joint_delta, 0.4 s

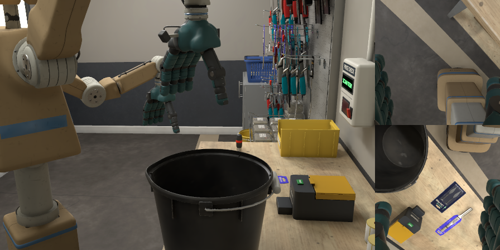R joints 1 141 119 -42 68 106, 361 -377 1310, 0 2 -100, -5 100 2, 153, tips 0 -91 181, 43 87 184, 14 87 184, -14 87 184, -43 87 184. L joints 51 14 60 16 -109 98, 653 242 1024, 0 0 -100, 0 -100 0, 156, tips 0 97 180, 43 -93 183, 14 -93 183, -14 -93 183, -43 -93 183. Torso joints 659. Camera -260 -1159 1514, 57 77 -29, 79 -61 -3

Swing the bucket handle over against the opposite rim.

R488466474505523326468t500516499i500482499m500482499r500482499l500482499 L500500500500500500500
